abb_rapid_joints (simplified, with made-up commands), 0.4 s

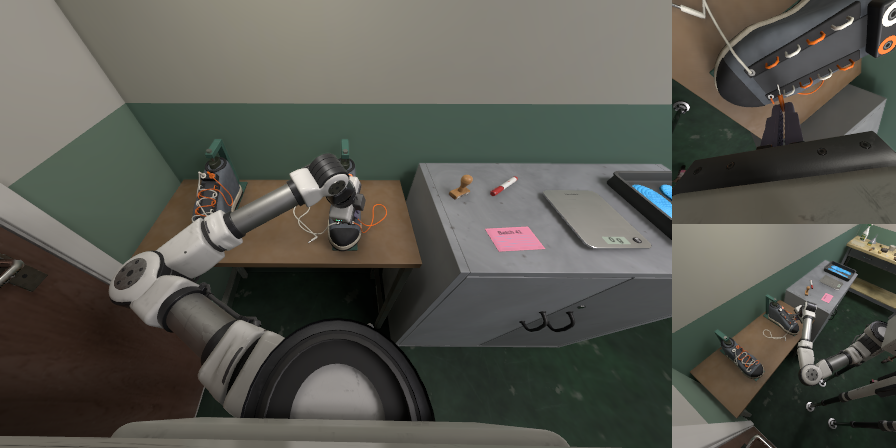R joints -68 80 81 131 102 77 -134, 680 -47 123, 35 -30 -89, 87 -24 43, 5. Torso joints 616. Base. Camera 246 1 602, 63 1 -77, 1 -100 0
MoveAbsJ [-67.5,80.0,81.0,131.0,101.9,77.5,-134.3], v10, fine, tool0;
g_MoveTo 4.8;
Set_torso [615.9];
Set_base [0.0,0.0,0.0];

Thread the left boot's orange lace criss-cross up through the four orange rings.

MoveAbsJ [-68.7,79.2,82.4,129.8,102.9,76.6,-132.5], v50, fine, tool0;
g_MoveTo 0.0;
Set_base [0.0,0.1,0.0];
